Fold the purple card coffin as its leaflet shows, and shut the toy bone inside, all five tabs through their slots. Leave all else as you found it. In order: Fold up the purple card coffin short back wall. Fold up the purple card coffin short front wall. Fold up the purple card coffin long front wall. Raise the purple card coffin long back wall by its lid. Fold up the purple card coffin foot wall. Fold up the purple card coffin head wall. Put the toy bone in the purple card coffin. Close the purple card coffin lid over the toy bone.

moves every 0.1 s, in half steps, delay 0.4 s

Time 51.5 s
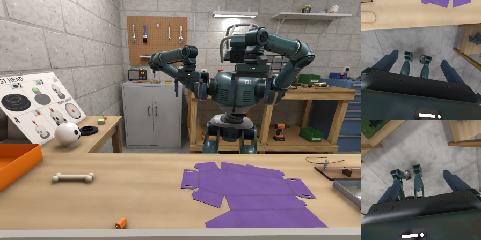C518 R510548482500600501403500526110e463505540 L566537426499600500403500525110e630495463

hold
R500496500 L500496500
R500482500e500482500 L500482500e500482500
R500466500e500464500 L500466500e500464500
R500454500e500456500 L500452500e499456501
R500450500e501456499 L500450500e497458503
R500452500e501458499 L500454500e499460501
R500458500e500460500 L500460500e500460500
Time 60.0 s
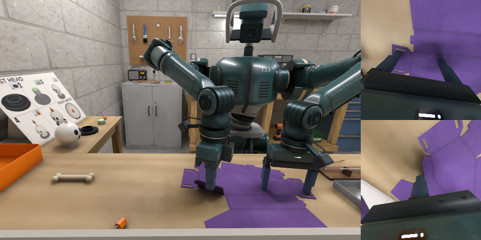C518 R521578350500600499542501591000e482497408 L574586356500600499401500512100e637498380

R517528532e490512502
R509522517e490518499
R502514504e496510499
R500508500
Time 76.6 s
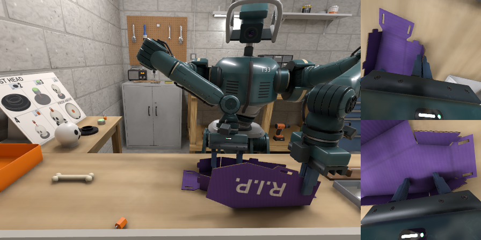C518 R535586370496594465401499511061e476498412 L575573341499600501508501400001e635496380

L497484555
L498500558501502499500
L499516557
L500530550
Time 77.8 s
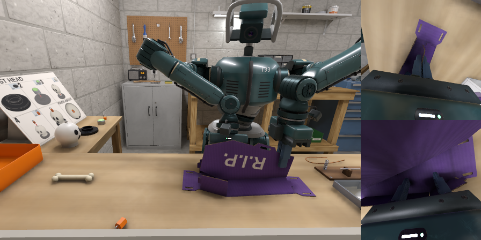C518 R535586370496594465401500510061e476498411 L573573365499600500509500400001e639487384

hold
hold
hold
hold
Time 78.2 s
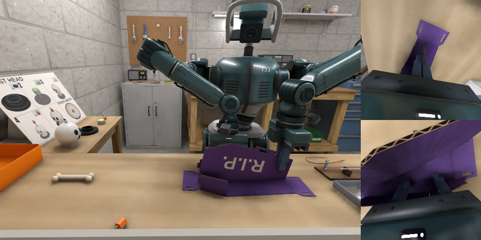C518 R535586370496594465401500510061e477498411 L573575365499600501509501400001e639489384

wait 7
L505504494
L505494491e499490504
L505484489
L507472481
L508466471497502497500
L507470466486502498500
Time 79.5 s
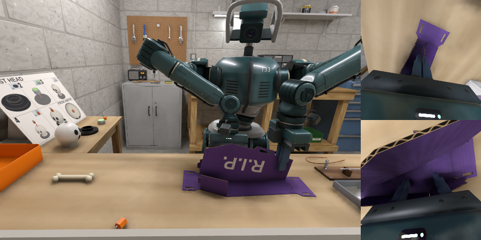C518 R535586370496594465401500511061e477498411 L573574365499600501508501400001e639488384

L507478466476502496500
L506488470470502497500
L506496476467502497500
L505500483467502497500
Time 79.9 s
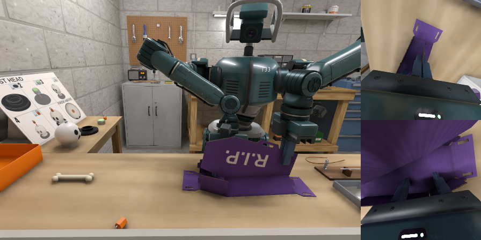C518 R535586370496594465401500511061e477498411 L573568362499600499508499400001e639486385

L504502487472502498500
L504502487496502499500e508512494
L505500486521502501500e521538478
L505500483534500502500
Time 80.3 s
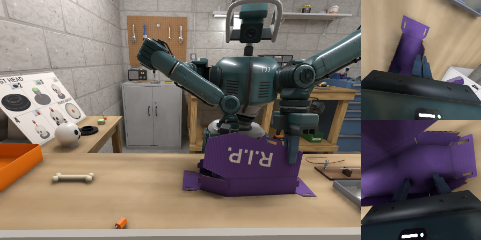C518 R535586370496594465401500511061e477498411 L574565357502597475508474404001e638479389

L505500486534502502531
L503500491521502501500
hold
hold
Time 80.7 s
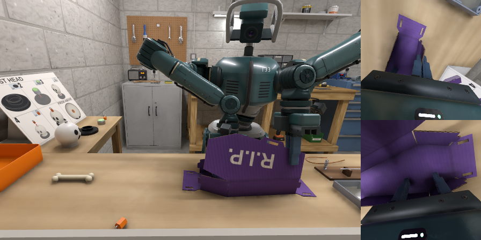C518 R535586370496594465401500511061e477497411 L574564354501599484508484402001e640484386

L500502497
hold
L506502497
L528502499
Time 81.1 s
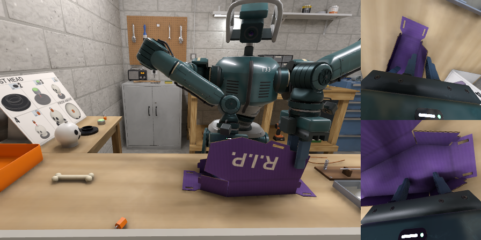C518 R535586370496594465401499511061e477497411 L575564353500600493508493401032e640487385

L551502501500502500468
L553506505501514499500
L543510507501530499500
L531514510503550497500
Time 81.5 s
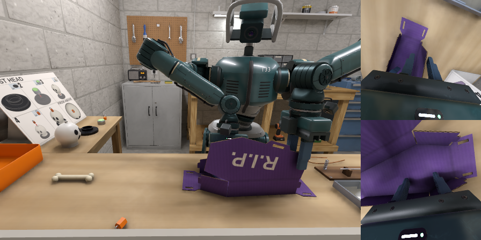C518 R535586370496594465401500511061e477497411 L576564353500600493508493401032e641487385

L522516512503568497500e527514503
L517516514503574497500e523514502
L517516514503574497500e524518501
L517518514506576497500e523520499
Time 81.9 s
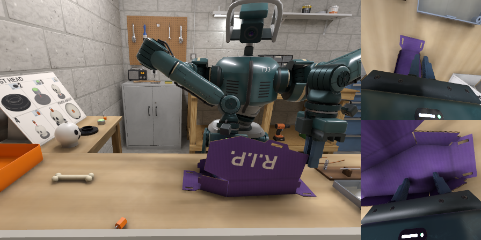C518 R535586370496594465401499511061e477497411 L587566356500600493485493401001e653488387

L517520514506576497500e520520499
L517518514503574497500e521518501
L519518515503574497500e523520502
L517518514503576497500e517516502
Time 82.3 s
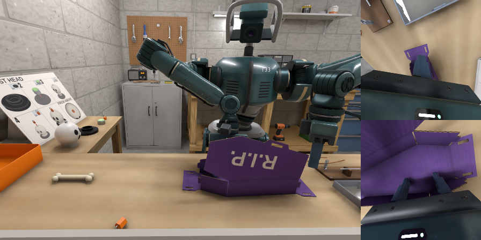C518 R535586370496594465401499511061e477498411 L591569359499600495440495421000e657491387

L516520512503574497500
L514526511503560497500
L510536507501542499500
L504548504501524499500
